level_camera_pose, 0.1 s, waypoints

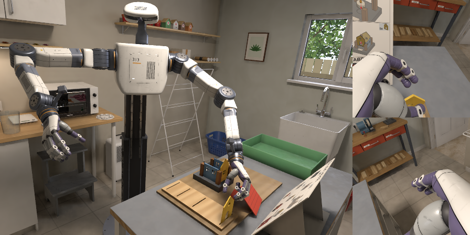R -319 345 728, 76 64 -3, -4 0 -100, 96, tips 15 -12 123, 21 106 124, 4 106 125, -13 107 122, -28 104 102. L 254 530 789, -55 64 -53, -71 -3 70, 36, tips 15 -21 125, 24 -71 126, 7 -72 126, -10 -40 66, -21 -39 59. Base. Camera 1515, 2 29 96, 100 -7 0
R420586432576564497496500400096t500500500i500500500m500500500r500500500l500500500 L563633447445564447429497570036t500500500i500500500m500500500r500500500l500500500 B500500500

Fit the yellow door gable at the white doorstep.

R420586432577564497495501400096 L564637447445564447429497570020t500491500i500507500m500506500
